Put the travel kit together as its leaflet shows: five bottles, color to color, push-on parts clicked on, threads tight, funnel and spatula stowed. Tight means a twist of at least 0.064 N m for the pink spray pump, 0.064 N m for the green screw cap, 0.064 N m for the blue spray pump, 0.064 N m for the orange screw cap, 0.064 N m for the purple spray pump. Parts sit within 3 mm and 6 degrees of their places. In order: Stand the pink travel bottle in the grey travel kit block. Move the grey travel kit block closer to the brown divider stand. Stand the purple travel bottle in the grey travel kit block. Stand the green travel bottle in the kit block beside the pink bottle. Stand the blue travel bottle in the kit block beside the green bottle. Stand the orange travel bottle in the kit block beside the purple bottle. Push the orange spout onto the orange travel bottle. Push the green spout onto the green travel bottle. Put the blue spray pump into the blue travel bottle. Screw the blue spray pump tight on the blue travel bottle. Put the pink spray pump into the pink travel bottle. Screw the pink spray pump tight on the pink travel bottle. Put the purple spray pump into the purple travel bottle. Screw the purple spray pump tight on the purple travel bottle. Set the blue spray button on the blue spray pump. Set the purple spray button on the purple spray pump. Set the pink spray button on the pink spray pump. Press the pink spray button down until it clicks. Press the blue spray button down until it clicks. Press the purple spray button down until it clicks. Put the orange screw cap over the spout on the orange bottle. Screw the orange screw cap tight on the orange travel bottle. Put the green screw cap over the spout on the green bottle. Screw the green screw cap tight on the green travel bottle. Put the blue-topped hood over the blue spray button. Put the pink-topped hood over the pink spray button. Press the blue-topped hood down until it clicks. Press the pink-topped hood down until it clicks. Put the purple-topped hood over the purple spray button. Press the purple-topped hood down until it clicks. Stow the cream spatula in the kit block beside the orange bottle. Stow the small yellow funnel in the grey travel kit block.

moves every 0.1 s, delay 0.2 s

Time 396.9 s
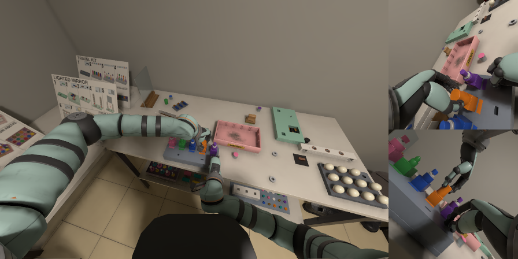C549 R528639321516582556521442579000t513544602i522540603m504537600e585621248 L516626339499600500425499434020t513477604i521444605m506444605e429565307 E500545

L500499500500533500500
L500499500501534500500
Rm499504503 L500499499500534500500
L500499498500534499500
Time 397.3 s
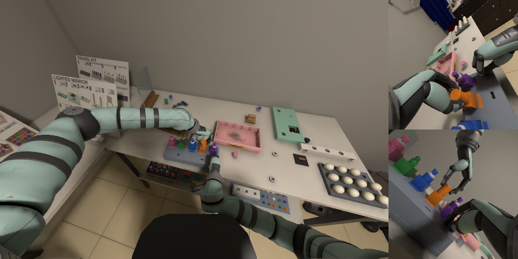C549 R528639321516582556521442579000t513543602i522540603m504537600e585621248 L516626339499600500402499479020t513477604i520444605m506444605e429561308 E500545

L500499498500534499500
L500499498500534500500
L500499499500534500500t498488496
L500499499500534500500
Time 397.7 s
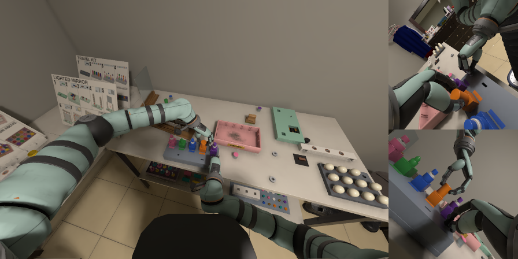C549 R528639321516582556521442579000t513544602i522540603m504537600e585621248 L516626339500600500405500530020t515477605i520444605m506444605e435567307 E500545

L500499498500534500500
L500498498501533501500
L500498498501528501500
L500498498500521501500t495488497
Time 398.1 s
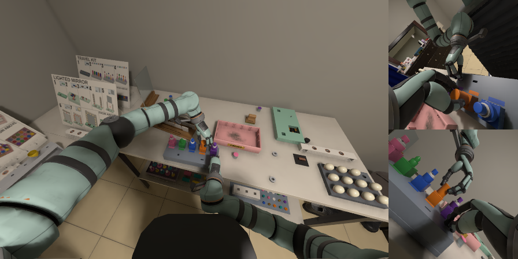C549 R528639321516582556521442579000t513543602i522540603m504537600e585621248 L516626339501600499437501578019t516477604i520444605m505445605e455568307 E500545

L499498498500512501500
hold
L500499499501501501500
L500499499t493488496i500504499
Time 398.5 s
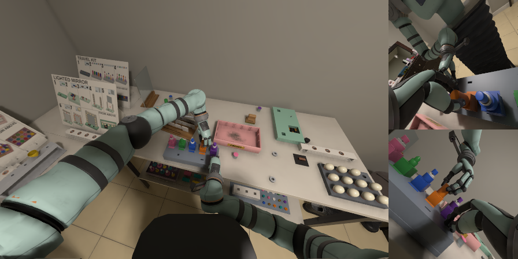C549 R528639321515582556521442579000t513543602i522540603m504537600e585621248 L516626338501600499454502589019t516477604i520446605m505445605e463567306 E500545

Lt494490497i500503499m500504498
Lt498496499i500501500m500502499
Lt500501500i499500500m500501500
Lt500501500i500499500m500499500
Lt500502500i500498500m500498500
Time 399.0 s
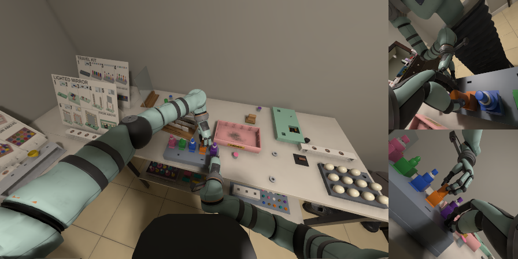C549 R528639321515582556521442579000t513543602i522540603m504537600e585621248 L516626339500600499454501589019t516477604i520446605m505444605e464567306 E500545

Lt499502500i500497500m500497500
Lt499503500i500497500m500497500
hold
Lt499502500
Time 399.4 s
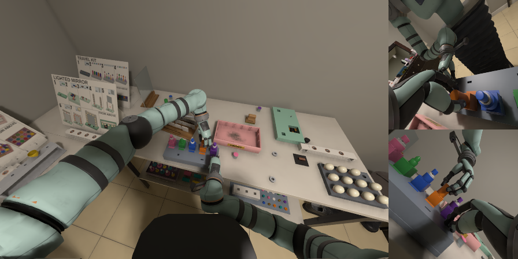C549 R528639321515582556521442579000t513543602i522540603m504537600e585621248 L516626339500600499454500589025t516480604i520443605m505441605e464567306 E500545

Lt498501500i500498500
Lt498501500
Lt498501500
hold
R500499500 L499498499t499500500
R499492500 L499490499t499500500
R499482499 L500480499
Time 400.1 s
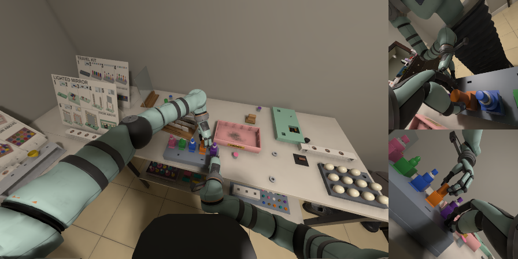C549 R528639321515582556521442579000t513543602i522540603m504537600e585621248 L516626339500600499454500589029t514482604i520440605m505440605e464567306 E500545

R504473499499499500500i502501500e504498504 L499468499
R512469498497498500500e512495505 L499457498
R526473498494495501500e526490501 L499451498
R539480498490493501500e542484496 L499448498e493481504
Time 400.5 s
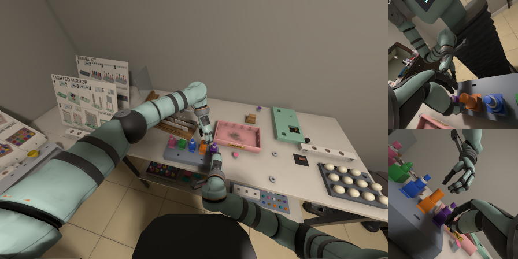C549 R531629321514583554520444581000t513543602i522540603m504536600e587620248 L516612338500600500454500589029t513482604i520440605m505440605e459561308 E500545

R546482497488492501500e549477495 L496447495500497500500e487486504
R547483497488491502500e552469495 L491449492500494500500t500502500i500497500m500497500
R546483497488491502500e553461494 L483460486499489500500t500505500i500494500m500494500
R545482497488492501500e553452494 L476472479499484499500
